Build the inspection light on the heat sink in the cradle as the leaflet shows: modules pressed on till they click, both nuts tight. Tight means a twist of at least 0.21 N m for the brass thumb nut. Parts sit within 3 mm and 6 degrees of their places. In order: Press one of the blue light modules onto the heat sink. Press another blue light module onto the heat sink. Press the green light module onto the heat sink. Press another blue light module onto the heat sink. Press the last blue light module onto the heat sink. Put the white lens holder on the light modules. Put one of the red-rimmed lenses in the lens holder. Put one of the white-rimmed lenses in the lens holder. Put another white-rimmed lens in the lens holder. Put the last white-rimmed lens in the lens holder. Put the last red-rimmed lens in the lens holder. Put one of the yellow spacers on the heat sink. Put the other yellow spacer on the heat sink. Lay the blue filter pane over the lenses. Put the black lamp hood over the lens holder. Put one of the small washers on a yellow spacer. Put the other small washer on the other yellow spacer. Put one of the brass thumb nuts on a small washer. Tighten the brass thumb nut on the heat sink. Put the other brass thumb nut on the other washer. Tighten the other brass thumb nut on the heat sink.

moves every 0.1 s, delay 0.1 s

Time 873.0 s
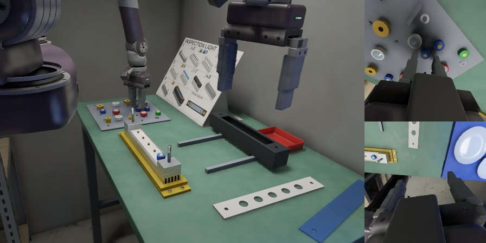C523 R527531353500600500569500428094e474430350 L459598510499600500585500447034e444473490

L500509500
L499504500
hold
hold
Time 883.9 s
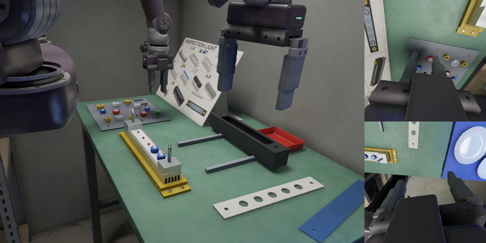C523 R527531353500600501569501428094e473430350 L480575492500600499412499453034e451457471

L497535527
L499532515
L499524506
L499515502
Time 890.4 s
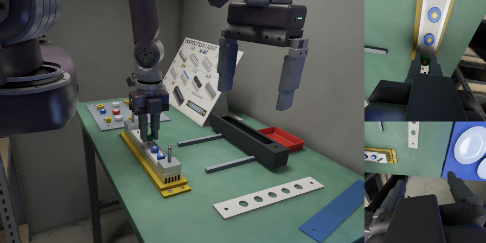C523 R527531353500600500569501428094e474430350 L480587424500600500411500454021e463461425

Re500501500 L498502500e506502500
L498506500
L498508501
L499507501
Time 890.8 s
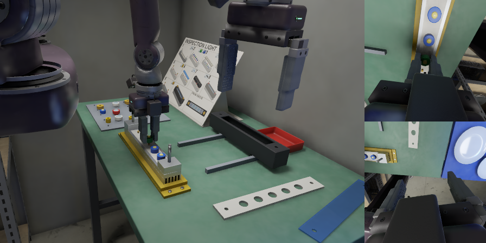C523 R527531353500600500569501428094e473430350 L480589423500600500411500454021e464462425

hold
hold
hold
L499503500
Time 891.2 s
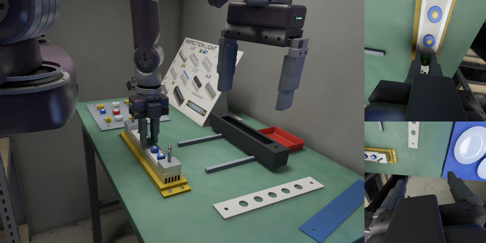C523 R527531353500600500569501428094e474430350 L480590424500600500411500454021e465464425

L499505500
L499506500
L499508500
L499509500
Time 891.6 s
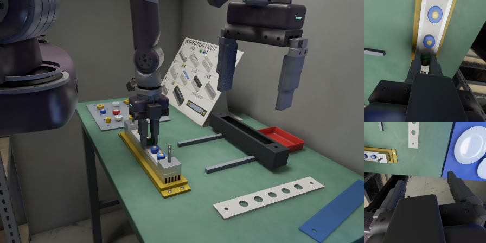C523 R527531353500600500569501428094e474430351 L480591424500600500411500454021e465464425

L499508500
hold
hold
L499504500
L499501500
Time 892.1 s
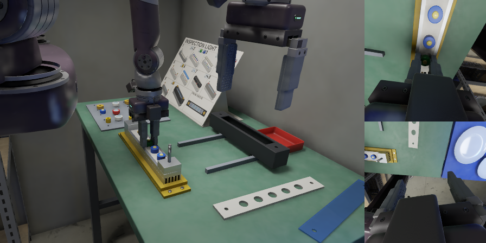C523 R527531353500600500569501428094e474430351 L480592424500600500411500454021e466465425

L499499500
L499497500
hold
hold
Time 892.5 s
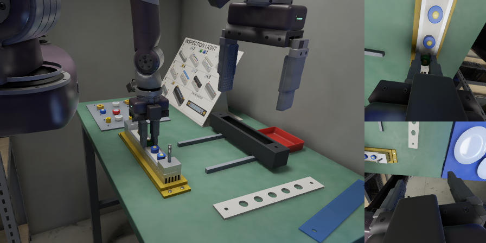C523 R528531353500600500569501428094e473430350 L480591424500600500411500454021e466465425

L499497500500500500513
hold
hold
hold
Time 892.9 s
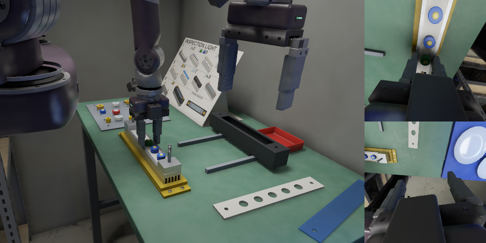C523 R527531353500600500569501428094e473430350 L480591423500600500411500454034e465464425

hold
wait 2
L498492501
L498482501
L498467504
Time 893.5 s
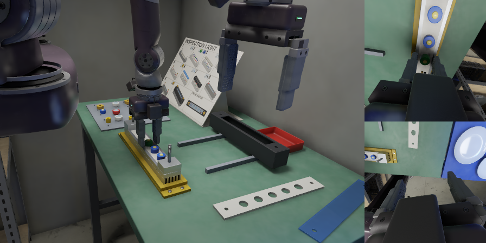C523 R527531353500600500569501428094e473430350 L480590424500600500411500454034e465463425

L497458511
L495463525
L493474539
L492487549
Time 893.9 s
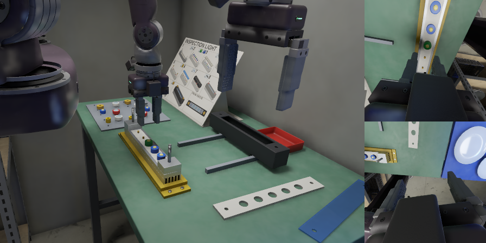C523 R527531353500600501569501428094e473430350 L479575428500600500411500454034e457451430

L492495555
L491500557
L491500557501499500500
L490500556
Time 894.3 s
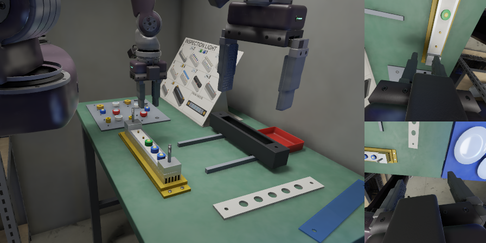C523 R528531353500600501569501428094e474430350 L477572450500600499411500454034e454448445

L491499556
L491500557
L491500557
L491500557
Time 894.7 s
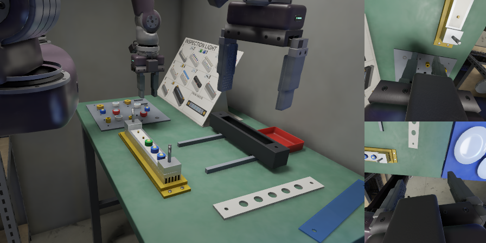C523 R527531353500600501569501428094e473430350 L474572473500600499411500454034e450449460

L491502557
L491507556
L492512554501499500500
L493522549
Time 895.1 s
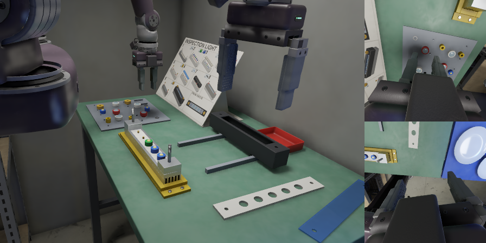C523 R527531353500600501569501428094e473430350 L471573496500600499411500454034e446454474

L494531542
L495535528
L497534515
L498525506
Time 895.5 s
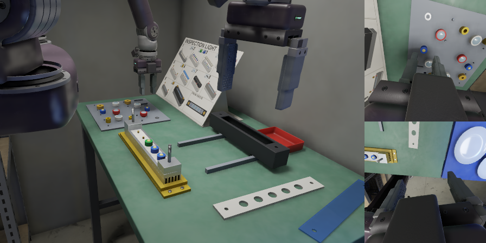C523 R527531353500600500569500428094e473430350 L469585513500600499412499453034e445467486

L499516501
L499507500
hold
L499500499
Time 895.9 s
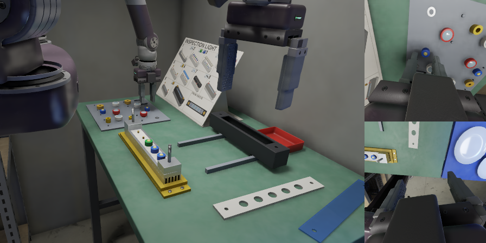C523 R527531353500600500569500428094e473430350 L468593515500600500412500453034e446473489

hold
L500500499
L500505499
L499510498
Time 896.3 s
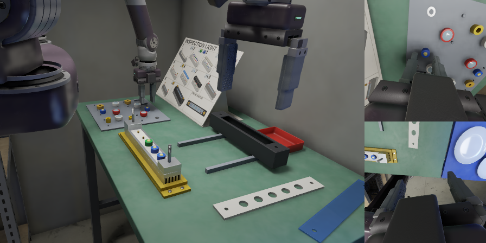C523 R527531353500600500569500428094e473430350 L468593514500600500412500453034e447473489

L499514498
L499515499
L499514499
L499509500
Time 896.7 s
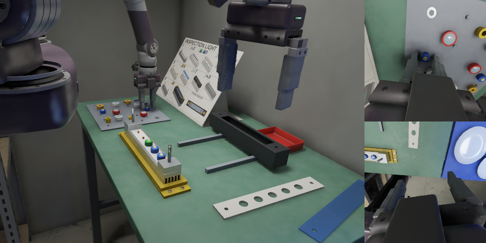C523 R527531353500600500569500428094e473430350 L468599514500600500412500453034e448478490

L500504500
hold
hold
L499499499500500500466
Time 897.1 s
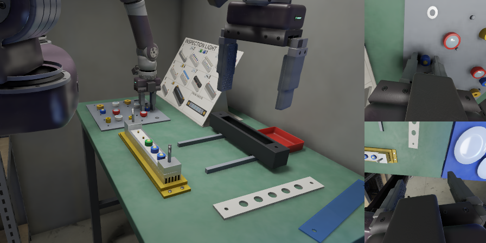C523 R527531353500600500569500428094e473430350 L468601514500600500412500453034e448481490

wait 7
L499499499
hold
hold
L500499499
hold
L499498499
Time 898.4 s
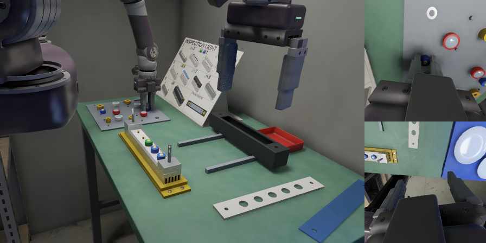C523 R527531353500600500569500428094e473430350 L468601514500600500412500453021e448480490

L499491499
L499482499
L499468498
L499456494
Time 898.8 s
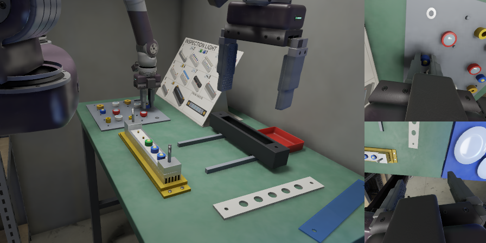C523 R527531353500600500569500428094e473430350 L468597514500600500412500453021e448477489

L500450486
L501452477
L502461466
L503472455
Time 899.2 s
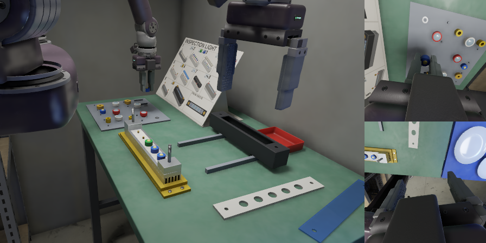C523 R527531353500600500569500428094e473430350 L469577507500600501412501453021e444461482

L504485448
L504494445499501500500
L504498444
L504499444
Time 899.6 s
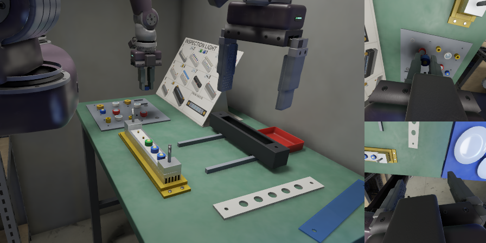C523 R527531353500600500569500428094e473430350 L471572486500600501412501453021e446451469

L504500444
L504500444
L504500443
L504500444
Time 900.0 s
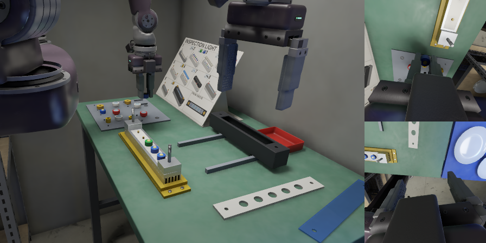C523 R527531353500600500569500428094e473430350 L473571464500600501412501453021e449448455

L504500444
L503502445
L503511452499501500500
Re500501500 L502522461e521518475
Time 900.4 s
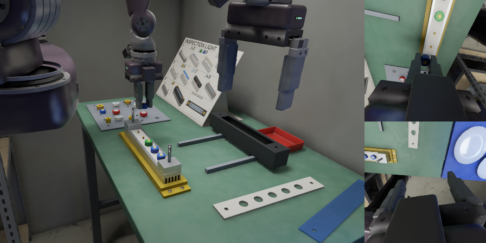C523 R527531353500600500569500428094e473430350 L475572441500600501411501454021e452447440

L501531476
L500532489
L499525497
L498516499
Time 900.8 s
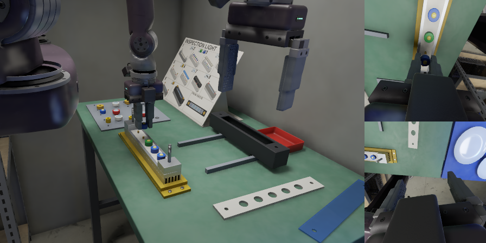C523 R528531353500600500569501428094e473430351 L475584432500600500411500454021e461456432

L499507500
hold
hold
hold
